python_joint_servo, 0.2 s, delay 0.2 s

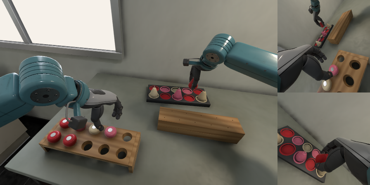R joints 94 62 -74 97 55 -81 62, 602 -401 105, 0 0 -100, 88 -47 0, 33, tips 16 20 124, 21 68 126, 4 68 126. L joints 90 25 -68 113 67 -77 30, 478 -9 118, 0 0 -100, -59 81 0, 46, tips 16 -16 124, 24 -77 125, 6 -77 126. Torso joints 215. Base. Head -16 38. Camera 190 -24 441, 76 -22 -61, -28 -96 0
right.servo_j([1.645, 1.090, -1.297, 1.695, 0.958, -1.418, 1.087])
right.gripper.move(0.033)
right.move_thumb(0.016, 0.020, 0.124)
right.move_index(0.021, 0.068, 0.126)
right.move_middle(0.004, 0.068, 0.126)
left.servo_j([1.567, 0.438, -1.189, 1.968, 1.169, -1.346, 0.521])
left.gripper.move(0.046)
left.move_thumb(0.016, -0.016, 0.124)
left.move_index(0.024, -0.077, 0.125)
left.move_middle(0.006, -0.077, 0.126)
torso.move(0.215)
base.move(0.000, 0.000, 0.000)
head.move(-0.281, 0.662)

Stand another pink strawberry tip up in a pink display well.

right.servo_j([1.533, 1.091, -1.323, 1.696, 0.881, -1.316, 1.150])
right.gripper.move(0.018)
right.move_thumb(0.015, 0.033, 0.122)
right.move_index(0.021, 0.061, 0.124)
right.move_middle(0.005, 0.062, 0.124)
left.servo_j([1.478, 0.455, -1.240, 1.979, 1.072, -1.283, 0.514])
left.move_index(0.024, -0.076, 0.125)
head.move(-0.283, 0.660)
